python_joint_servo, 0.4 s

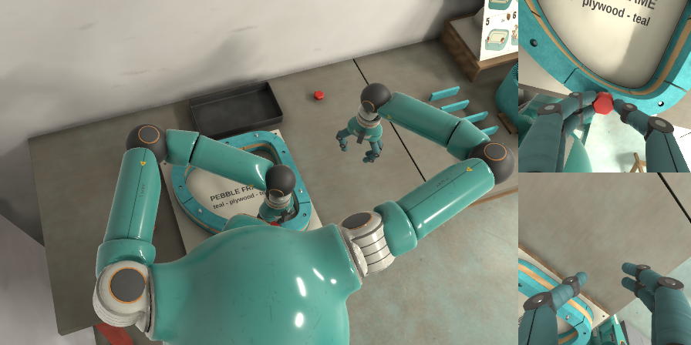R joints 57 96 -50 116 -85 80 -16, 378 -399 139, 0 -1 -100, -61 -79 0, 48, tips 0 -33 145, 12 32 147, -12 32 146. L joints 106 11 -84 109 -92 78 47, 232 -123 99, 0 -1 -100, 30 -95 1, 22, tips 0 20 145, 12 -19 146, -12 -19 147. Torso joints 472. Base. Camera -299 106 1325, 49 -16 -86, -25 -97 4
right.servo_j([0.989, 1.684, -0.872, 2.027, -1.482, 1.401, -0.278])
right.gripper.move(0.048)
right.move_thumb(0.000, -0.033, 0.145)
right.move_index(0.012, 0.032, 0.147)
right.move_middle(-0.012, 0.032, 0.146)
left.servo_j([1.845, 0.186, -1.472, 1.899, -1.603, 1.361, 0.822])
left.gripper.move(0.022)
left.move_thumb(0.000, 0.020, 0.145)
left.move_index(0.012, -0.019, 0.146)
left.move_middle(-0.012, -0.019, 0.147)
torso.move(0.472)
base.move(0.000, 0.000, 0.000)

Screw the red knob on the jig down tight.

right.move_middle(-0.012, 0.031, 0.146)
left.servo_j([1.852, 0.185, -1.478, 1.902, -1.600, 1.354, -0.112])
left.gripper.move(0.007)
left.move_thumb(0.000, -0.001, 0.136)
left.move_index(0.012, -0.004, 0.141)
left.move_middle(-0.012, -0.002, 0.141)
